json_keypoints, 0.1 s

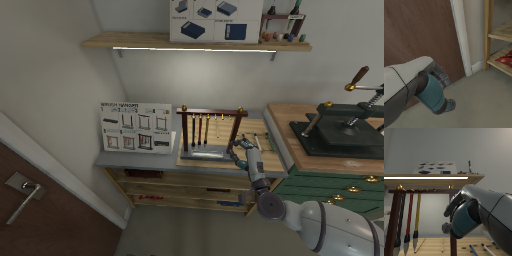R 530 -202 1014, 82 40 -42, 55 -35 76, 17, tips 21 39 153, 30 77 155, 6 77 155. L 215 324 365, 25 1 -97, -25 -97 -7, 40, tips 21 -27 153, 30 -88 154, 6 -88 155. Base. Camera 130 -3 1537, 72 -2 -70, -3 -100 0
{"right": {"points": [432.3, -249.6, 1064.5, 520.0, -195.4, 1000.4, 540.7, -208.3, 1028.6], "thumb": [21.4, 39.4, 153.0], "index": [30.1, 77.2, 154.8], "middle": [5.8, 76.8, 154.7]}, "left": {"points": [184.5, 323.1, 481.1, 207.6, 294.7, 362.9, 222.5, 353.1, 367.2], "thumb": [21.5, -27.4, 153.4], "index": [29.7, -88.5, 154.4], "middle": [6.0, -87.9, 154.9]}, "base": [0.0, 0.0, 0.000]}

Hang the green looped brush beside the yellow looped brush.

{"right": {"points": [449.8, -284.5, 1068.1, 526.2, -233.1, 988.9, 549.3, -236.7, 1017.4], "thumb": [21.6, 39.2, 153.0]}, "left": {"points": [184.4, 323.0, 481.0, 207.4, 294.7, 362.8, 222.3, 352.9, 367.1], "thumb": [21.6, -27.3, 153.5], "index": [29.7, -88.0, 154.6], "middle": [5.9, -88.2, 154.5]}, "base": [0.0, 0.1, 0.000]}
